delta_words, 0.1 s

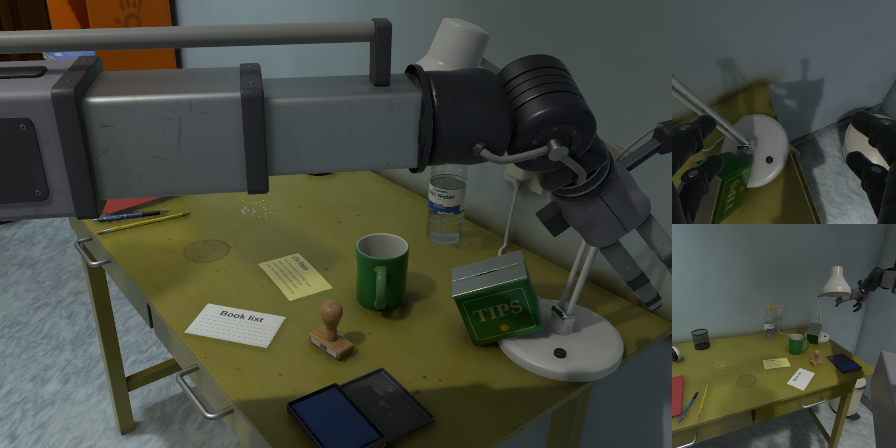R 306 339 600, 59 71 38, 29 26 -92, 105, tips 18 -60 147, 18 61 147, -18 61 147, -18 -61 147. Camera 576, 0 46 89, 100 0 0

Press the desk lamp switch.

R down 26 tipaway 1 tipright 1 close 1t500500500i500500500m500500500r500500500
